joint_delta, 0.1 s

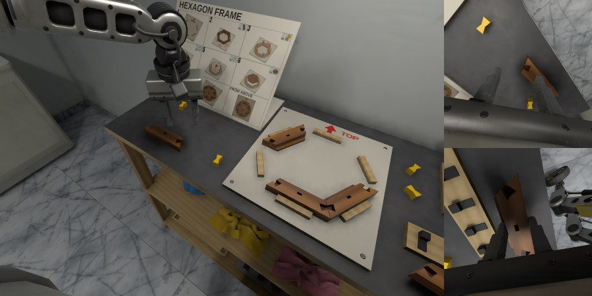R joints 63 97 -81 138 -102 76 -23, 254 -348 52, 0 0 -100, -91 41 0, 33. L joints 110 41 -120 96 -76 73 66, 472 210 110, 0 0 -100, -30 95 0, 52. Torso joints 412. Base. Camera 116 19 444, 65 16 -74, 25 -97 0

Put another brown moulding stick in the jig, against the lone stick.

R525483537495544546573468 L497511492489498496564500 B500500500
